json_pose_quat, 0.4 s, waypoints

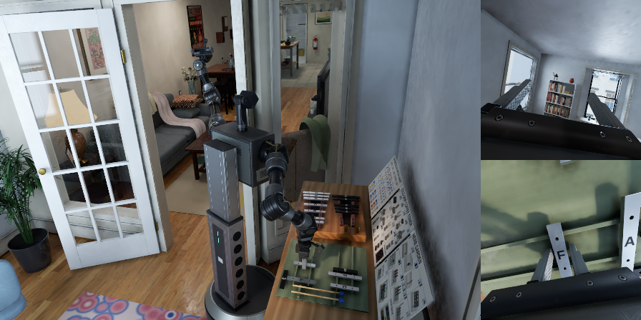R 3 -516 25, 0 0 -100, -84 -54 0, 32. L 176 490 1027, -63 -71 33, -75 66 -3, 110. Base. Camera -1086 -1409 1241, 57 71 -40, 76 -64 -6
{"right": {"position": [0.003, -0.516, 0.025], "rotation": [0.002, 0.877, -0.480, 0.002], "gripper": 0.032}, "left": {"position": [0.176, 0.490, 1.027], "rotation": [0.738, 0.229, -0.533, 0.345], "gripper": 0.110}, "base": [0.000, 0.000, 0.000]}

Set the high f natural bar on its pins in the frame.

{"right": {"position": [0.003, -0.516, 0.024], "rotation": [0.002, 0.877, -0.480, 0.003], "gripper": 0.012}, "left": {"position": [0.175, 0.491, 1.027]}}
